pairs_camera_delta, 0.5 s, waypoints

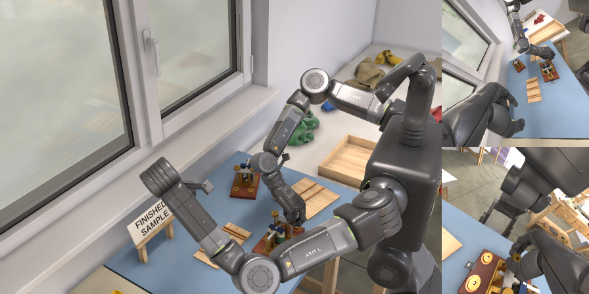R 235 239 1589, 4 83 56, 78 32 -54, 8, tips 24 38 121, 24 58 124, 6 64 125, -9 40 60, -21 40 55. L -85 175 1250, 4 83 55, -25 54 -80, 17, tips 15 -24 124, 15 -69 126, 7 -43 74, -10 -40 66, -21 -40 59. Base. Camera 1167, -4 -84 -54

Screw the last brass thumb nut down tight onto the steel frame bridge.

R: position x=-2 y=+0 z=-4 rotation rx=+1.6 ry=+43.1 rz=+29.0 grip=-8 thumb thumb_x=-6 thumb_y=-4 thumb_z=+2 index index_x=-1 index_y=+0 index_z=+0 middle middle_x=+0 middle_y=-3 middle_z=-1 ring ring_x=+0 ring_y=+1 ring_z=-4 little little_x=+0 little_y=+1 little_z=-3 | L: position x=+1 y=-1 z=+0 grip=+1 thumb thumb_x=+0 thumb_y=+0 thumb_z=+0 index index_x=+0 index_y=+0 index_z=+0 middle middle_x=+0 middle_y=+0 middle_z=-1 ring ring_x=+0 ring_y=+0 ring_z=+0 little little_x=+0 little_y=+0 little_z=+0 | base forward=+0 left=-1 turn_left=-0.1
